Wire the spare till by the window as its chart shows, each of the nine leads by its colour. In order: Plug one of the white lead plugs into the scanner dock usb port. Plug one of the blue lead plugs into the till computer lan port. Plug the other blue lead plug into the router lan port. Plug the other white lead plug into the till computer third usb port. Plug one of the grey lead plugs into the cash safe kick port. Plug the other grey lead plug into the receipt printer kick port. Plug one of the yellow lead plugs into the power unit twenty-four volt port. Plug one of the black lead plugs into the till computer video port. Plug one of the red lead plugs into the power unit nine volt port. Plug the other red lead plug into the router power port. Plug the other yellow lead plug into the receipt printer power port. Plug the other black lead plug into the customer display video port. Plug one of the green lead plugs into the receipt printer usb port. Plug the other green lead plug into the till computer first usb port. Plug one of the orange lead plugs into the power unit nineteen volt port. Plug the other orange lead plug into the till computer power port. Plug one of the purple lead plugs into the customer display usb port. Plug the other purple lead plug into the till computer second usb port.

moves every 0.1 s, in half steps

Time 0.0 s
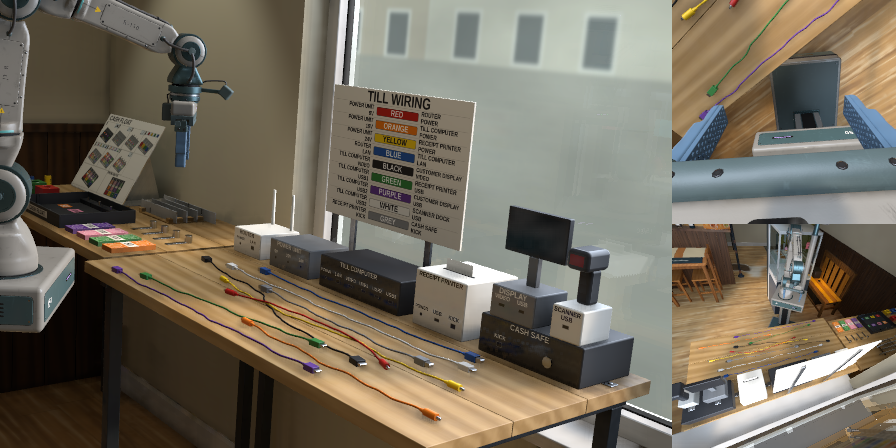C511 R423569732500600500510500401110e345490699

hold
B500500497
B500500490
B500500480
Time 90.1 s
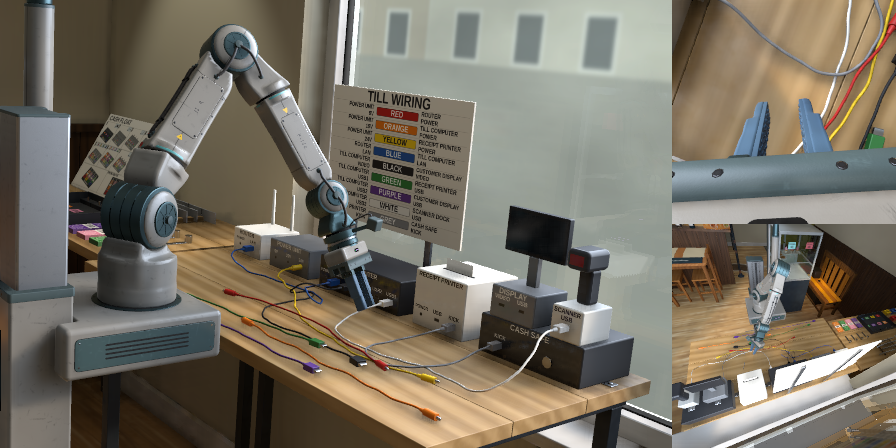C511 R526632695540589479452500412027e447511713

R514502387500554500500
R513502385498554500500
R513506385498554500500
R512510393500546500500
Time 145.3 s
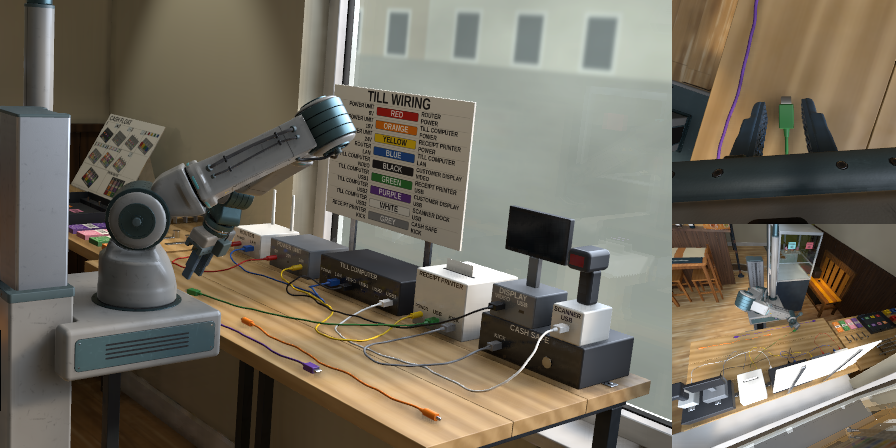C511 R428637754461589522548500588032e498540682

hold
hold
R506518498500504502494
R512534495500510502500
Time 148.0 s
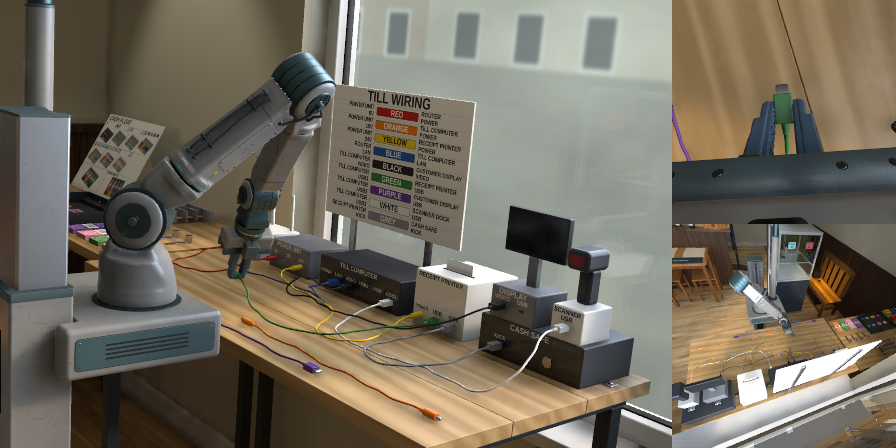C511 R456636754482589541592500539016e487522671

R592500499498556500500
R592500499498554500500
R592498497498554500500
R592498495498556498500
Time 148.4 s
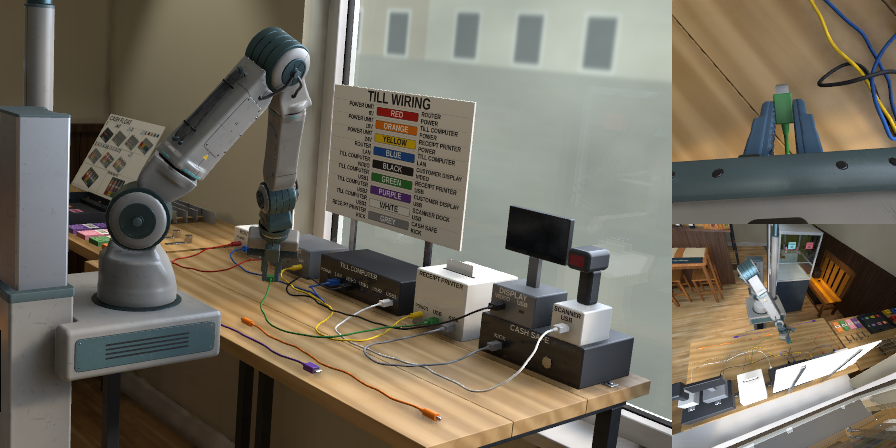C511 R476635753500589545600501499016e474511677

R592496497500556498500
R594494499500556498500
R596496492498556498500
R596496492498554498500
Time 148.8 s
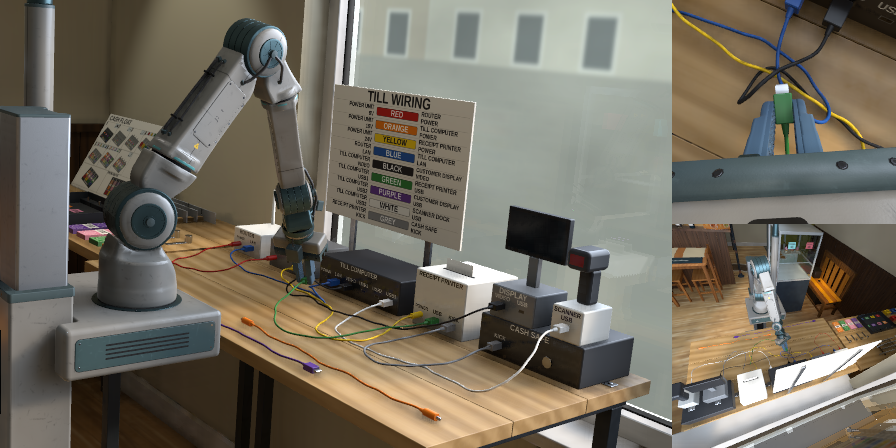C511 R496634753519589541591500458016e462507690

R592498497498554498500
R590504495498554500500
R576514502500546500500
R558526507500534498500
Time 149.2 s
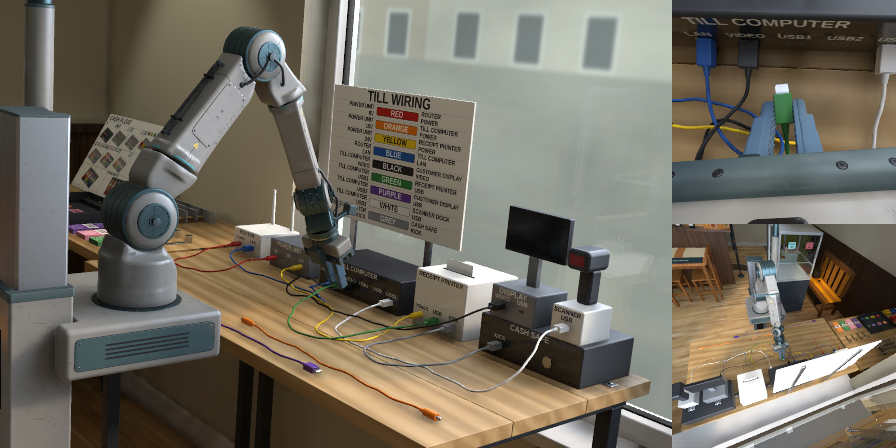C511 R514636753532589532570501428016e461510698

R539530512498522498500
R523528513498514500500
R510518505
R502508502
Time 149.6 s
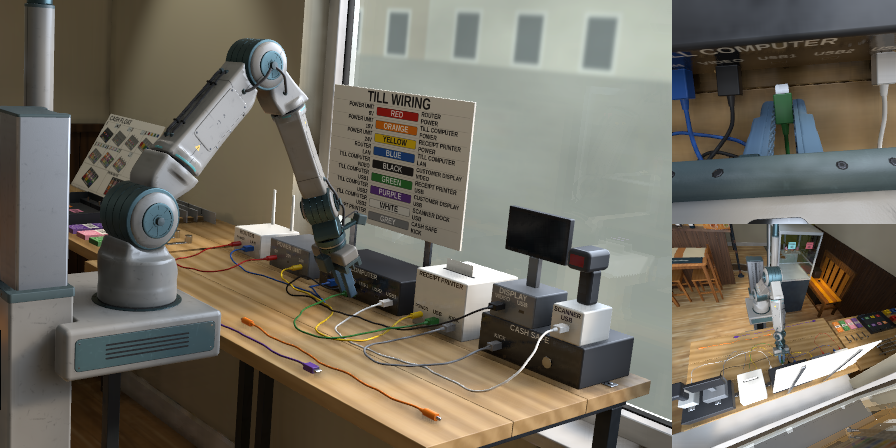C511 R518640755535589528563500423016e462515707

hold
hold
R508500506502500498500
R515498513504500496500
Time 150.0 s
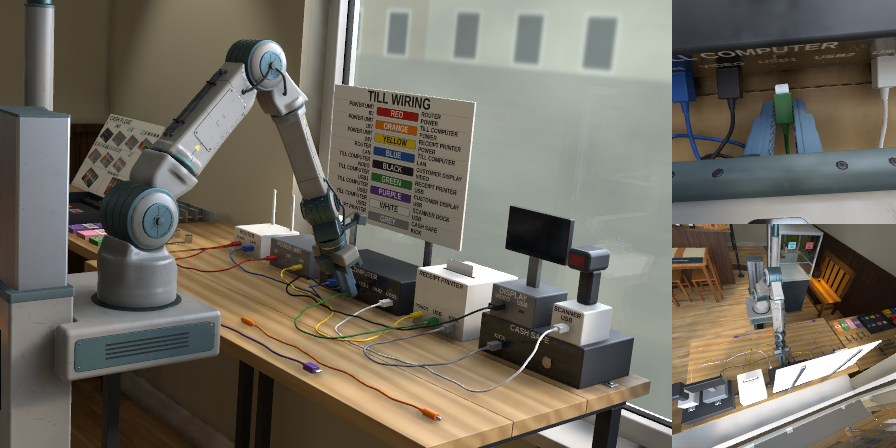C511 R519640756536589529563500423016e462515708

R515498515
R513500511
R510500507500500498500
R508502506
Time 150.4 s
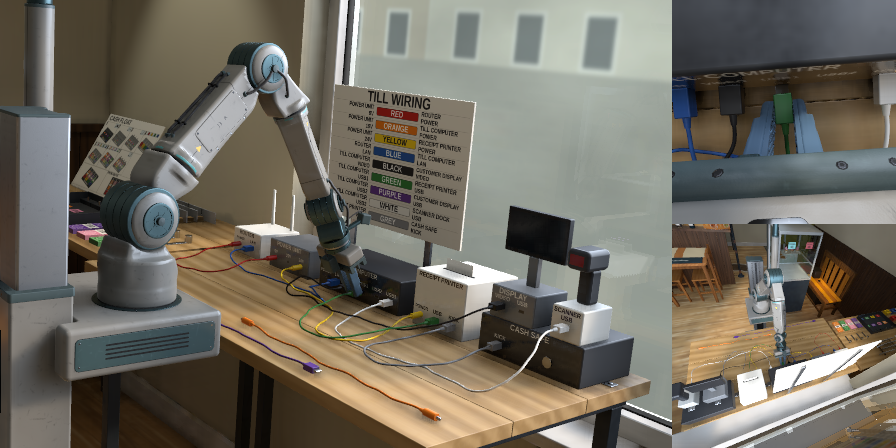C511 R522640758537588530563500423016e462517709

R506502506
R508502506
R510502507
R513502509
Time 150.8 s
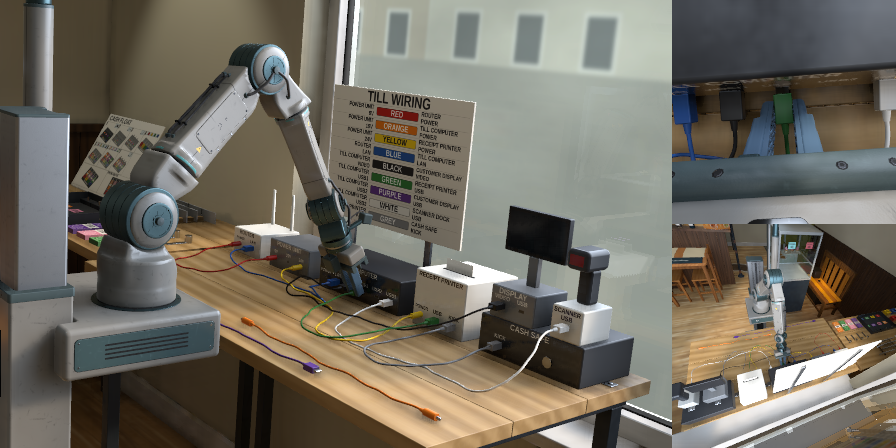C511 R523640759537588529563499423016e463517709

R519502515
R521502517502500500500
R517502515
hold
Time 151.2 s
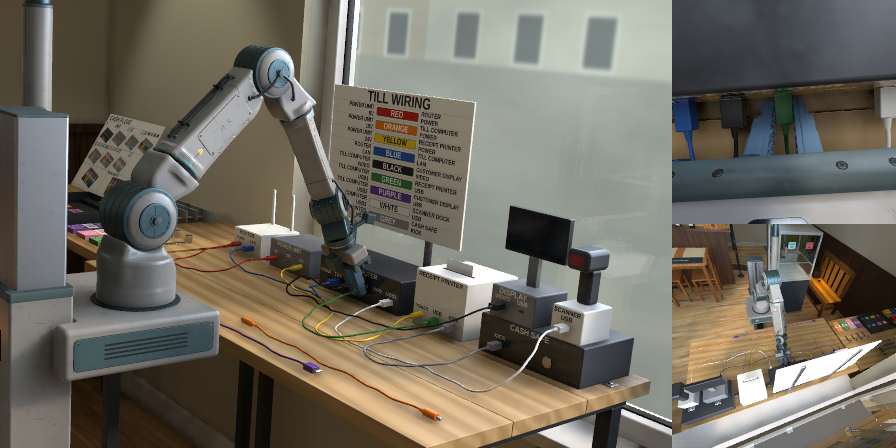C511 R524640760536589529563500422016e466518707

hold
R510500507
R504500504
R500500500
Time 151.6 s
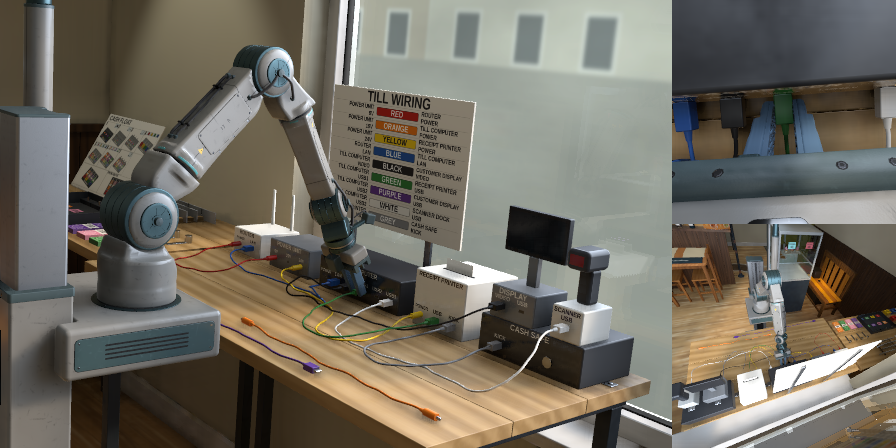C511 R524641760536588530563500422016e466518708

R496500496
R496500496
R496500496
hold
hold
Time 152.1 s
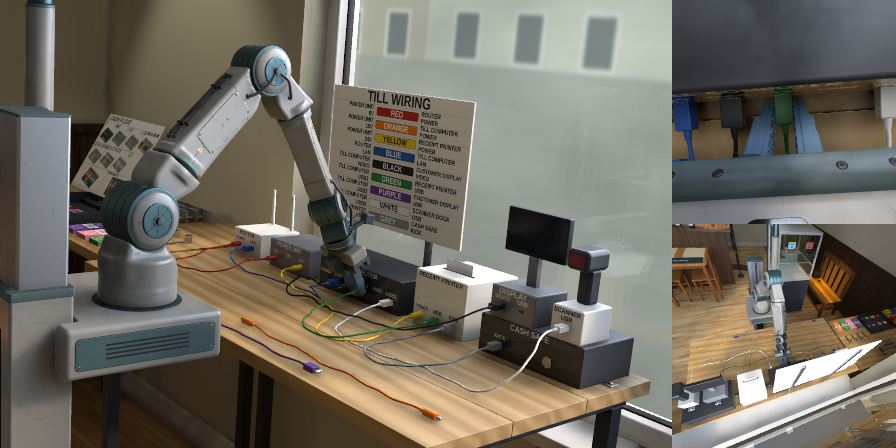C511 R524641760537588530563500423016e464518709

R496500496500500500513
hold
hold
hold
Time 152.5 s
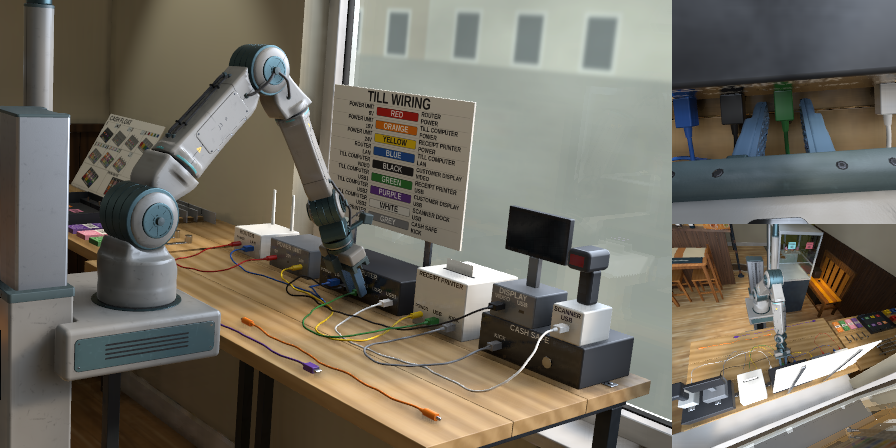C511 R523641759537588531563500423029e463517709

R498492496
R492476494
R477464481500488502500
R458466462500470502500
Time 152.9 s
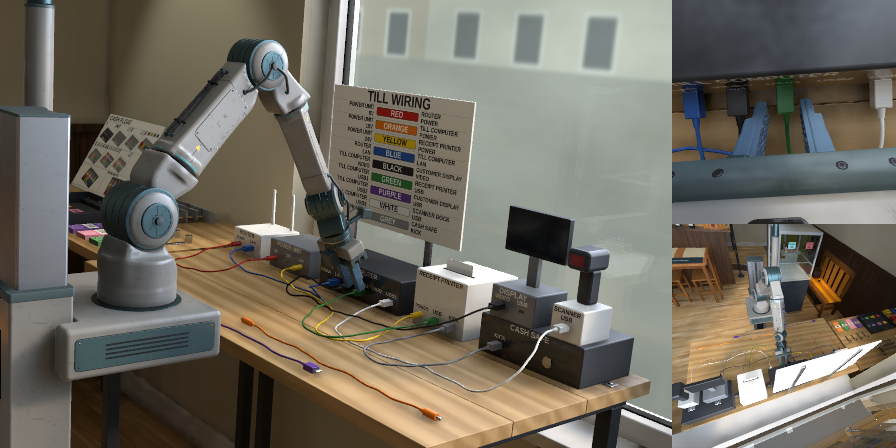C511 R521636758536588532566500425029e463514704

R447472449502458504497
R445482451502456504500
R451486457502458504500
R450492459502458504500
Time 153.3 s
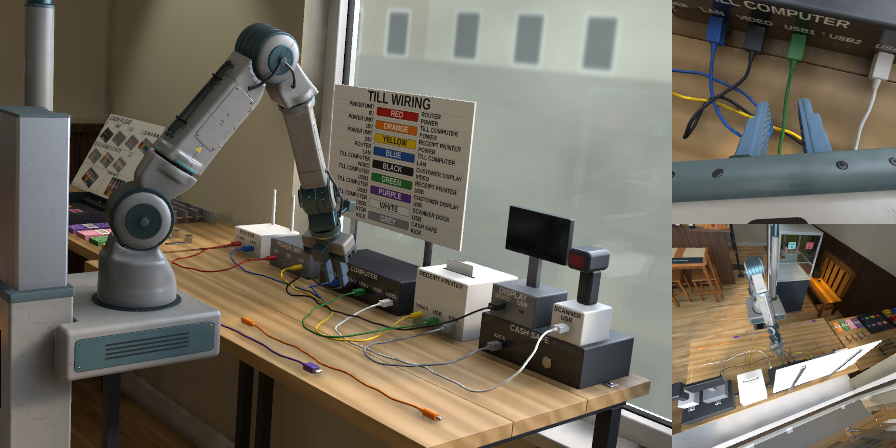C511 R510632747523588541585502448026e470509680

R451494455502458504500
R449496453502456504500e547532369
R445498449502452504500
R441500447502448504500
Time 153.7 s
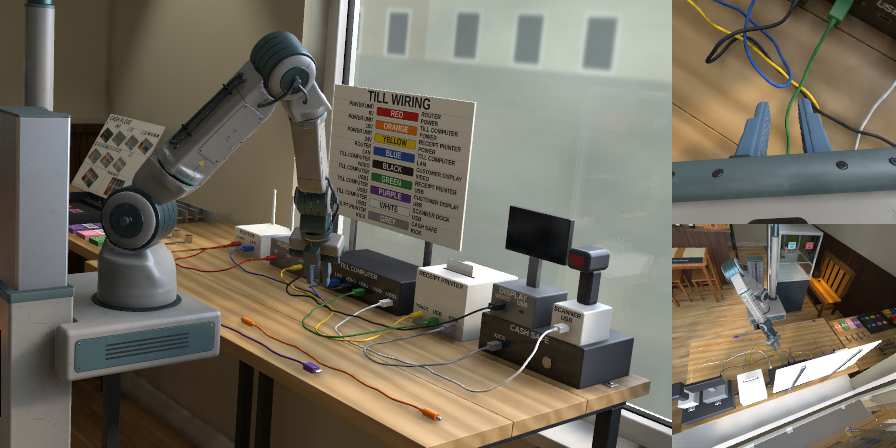C511 R498632737506589546598504479026e479515653

R443500443502446502500
R441502441500446502500
R439502441500446504500
R441502441500446504500
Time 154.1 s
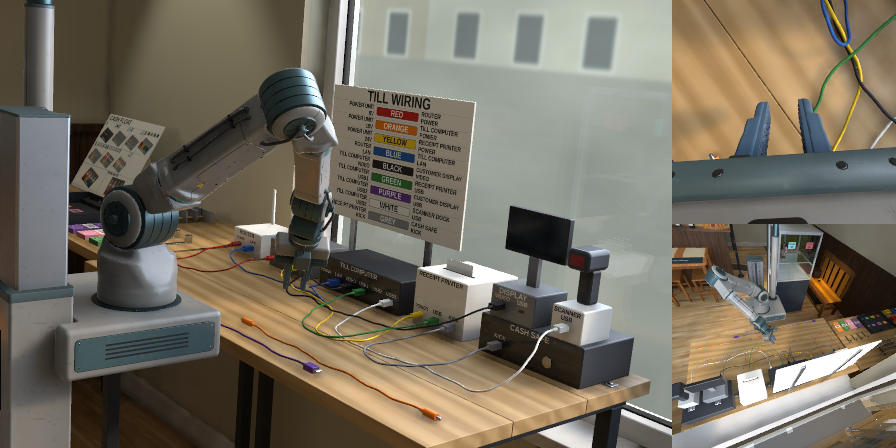C511 R486632724486589544598507519026e485530626

R440504439498446504500
R438508439496448504500
R445514443498456502500e499546454
R453518451498466502500e498534466
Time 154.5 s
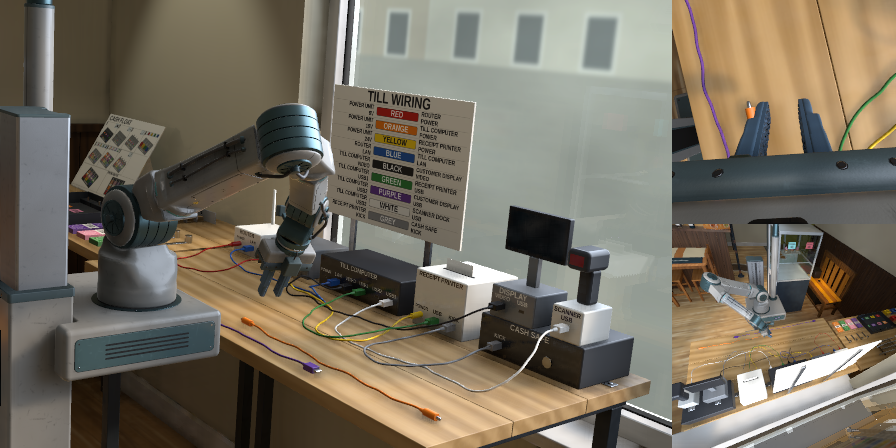C511 R473634711469589534584509553026e485542612

R464518462498478502500e497520480
R474516473498486500500e497512488
R487508487e498504494
hold
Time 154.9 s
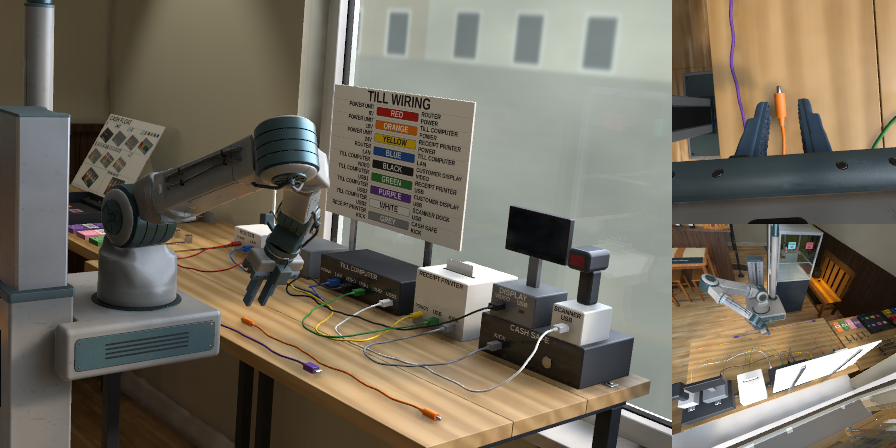C511 R467637705465589530577510563026e484545609

R500500500
hold
R498504500500500502496
R494520500
